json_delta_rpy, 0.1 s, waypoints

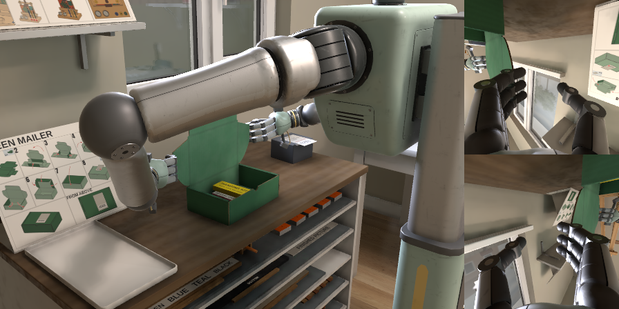R 594 -231 940, 61 77 -18, -79 62 1, 52, tips 0 -36 145, 23 34 147, 0 34 147, -23 33 147. L 577 184 936, 65 -73 -18, 75 67 0, 52, tips 0 36 145, 23 -34 146, 0 -34 146, -23 -33 146. Base. Camera -335 924 1382, 62 -71 -34, -76 -65 -1

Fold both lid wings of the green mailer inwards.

{"right": {"position": {"x": -27.0, "y": 17.7, "z": 0.9}, "rotation": {"roll": 0.0, "pitch": 0.3, "yaw": 0.8}, "grip": 0.42, "thumb": {"thumb_x": 0.0, "thumb_y": -0.4, "thumb_z": 0.1}, "index": {"index_x": 0.0, "index_y": -0.1, "index_z": 0.0}, "middle": {"middle_x": 0.0, "middle_y": 0.4, "middle_z": 0.0}, "ring": {"ring_x": 0.0, "ring_y": 2.4, "ring_z": 0.2}}, "left": {"position": {"x": -26.2, "y": -18.9, "z": 0.1}, "rotation": {"roll": 0.0, "pitch": 0.0, "yaw": -0.1}, "thumb": {"thumb_x": 0.0, "thumb_y": 0.3, "thumb_z": -0.1}, "index": {"index_x": 0.0, "index_y": 0.5, "index_z": 0.1}, "middle": {"middle_x": 0.0, "middle_y": -0.1, "middle_z": 0.3}, "ring": {"ring_x": 0.0, "ring_y": -3.6, "ring_z": 1.1}}, "base": {"forward": -0.1, "left": 0.1, "turn_left": 0.0}}
